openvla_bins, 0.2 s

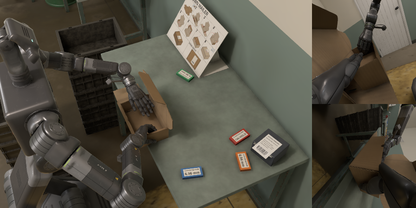R -14 167 1689, 70 28 65, -36 -65 67, 8, tips 15 40 125, 21 65 124, 4 62 124, -12 64 121, -27 66 109. L -98 40 1830, 11 90 41, -53 -30 79, 26, tips 50 -105 74, 27 -144 96, 4 -150 107, -17 -144 98, -41 -127 79. Base. Camera 1415, -3 -65 -76

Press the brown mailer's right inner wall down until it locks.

127 130 130 129 129 126 0 128 129 127 128 128 128 128 128 128 128 128 128 128 128 128 127 128 128 128 128 128 72 127 127 128 128 128 128 128 128 128 128 128 128 128 128 128 128 128 128
